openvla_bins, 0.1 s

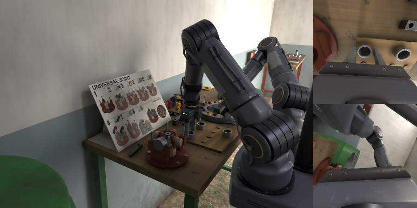R 312 38 965, -17 33 -93, 50 -78 -37, 54. L 151 127 1088, -1 94 33, 57 -27 78, 52. Base. Camera 1375, 1 -94 -34

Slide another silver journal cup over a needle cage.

128 128 128 128 128 128 125 128 128 128 128 128 128 28 128 128 128
